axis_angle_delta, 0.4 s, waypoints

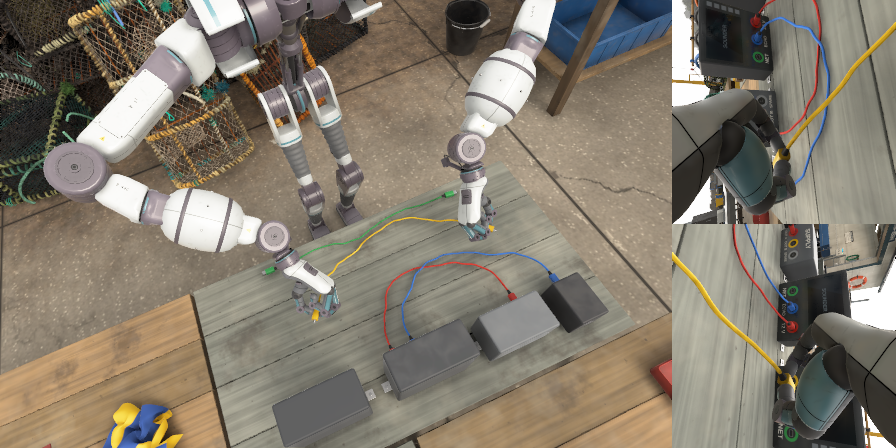R 697 -324 101, 52 -43 -74, 66 75 3, 2, tips 24 42 133, 27 73 135, 9 55 79. L 725 227 97, 51 45 -73, -56 82 11, 2, tips 24 -42 133, 27 -74 135, 9 -55 79. Base. Camera 1046 -313 1149, -47 14 -87, 47 87 -12

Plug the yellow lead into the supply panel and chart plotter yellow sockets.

right position: 7.9 -0.6 0.1; rotation: 0.02 0.01 1.00 19.9; gripper: 0.0; thumb: 0.2 1.4 -0.6; index: 0.2 -1.3 -0.7; middle: 0.0 0.0 0.0
left position: 8.9 -8.1 0.0; rotation: 0.12 0.07 -0.99 22.9; gripper: 0.1; thumb: 0.2 -1.4 -0.6; index: 0.2 1.3 -0.7; middle: 0.0 -0.1 -0.1
base: 0.0 0.0 0.0
